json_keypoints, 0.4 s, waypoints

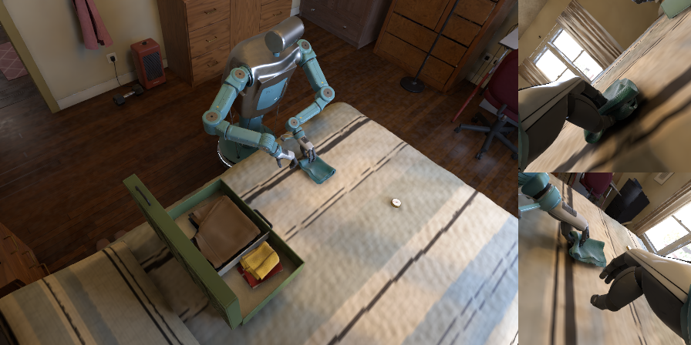R 593 -287 121, 5 6 -100, 61 79 7, 36, tips 15 21 124, 21 72 125, 4 72 125. L 599 -88 23, 47 -1 -88, -88 1 -47, 7, tips 16 -35 124, 22 -56 126, 4 -58 126. Base. Camera 1229 -1156 1409, -42 45 -79, 66 75 7
{"right": {"points": [587.8, -293.3, 241.2, 576.3, -308.8, 119.4, 610.6, -264.4, 123.5], "thumb": [14.9, 21.0, 124.0], "index": [20.9, 72.2, 124.9], "middle": [4.2, 72.3, 125.4]}, "left": {"points": [543.2, -86.6, 129.6, 587.3, -87.6, 17.2, 611.1, -88.0, 29.7], "thumb": [15.9, -35.1, 123.6], "index": [22.2, -56.1, 125.9], "middle": [4.0, -57.8, 126.0]}, "base": [0.0, 0.0, 0.000]}

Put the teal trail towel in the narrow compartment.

{"right": {"points": [588.0, -293.4, 241.0, 576.3, -309.1, 119.3, 611.0, -264.3, 123.4], "thumb": [15.3, 20.1, 124.8], "index": [21.0, 72.3, 124.9], "middle": [4.6, 72.3, 125.4]}, "left": {"points": [548.3, -84.6, 156.6, 593.6, -85.6, 45.0, 611.7, -86.0, 54.2], "thumb": [16.7, -50.3, 118.2], "index": [20.5, -42.5, 120.4], "middle": [4.7, -50.8, 123.1]}}
